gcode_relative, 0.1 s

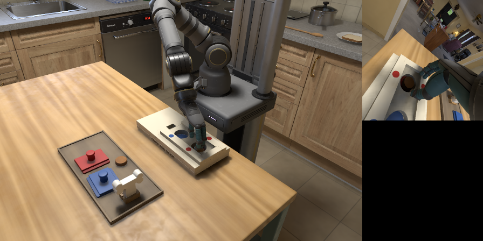R 397 254 63, 1 2 -100, 32 95 2, 42, tips 13 12 105, 18 67 105, 3 67 106. Base. Camera 846 709 565, -54 -63 -56, -77 64 2

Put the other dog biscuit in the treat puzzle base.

G91 G1 X18.1 Y-9.9 Z2.4 A0.0 B0.0 C-0.5 S42.2
